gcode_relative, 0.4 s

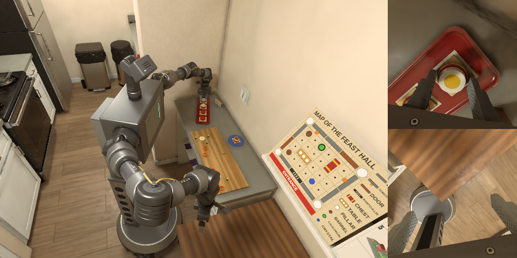R 458 -348 261, 0 0 -100, 0 -100 0, 110. L 284 827 34, 0 0 -100, 73 68 0, 47. Base. Camera 461 -805 1217, -11 72 -69, 98 19 4

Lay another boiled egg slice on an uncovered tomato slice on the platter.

T2 G91 G1 X10.8 Y-38.8 Z21.7 A0.0 B0.0 C-0.9 S46.6
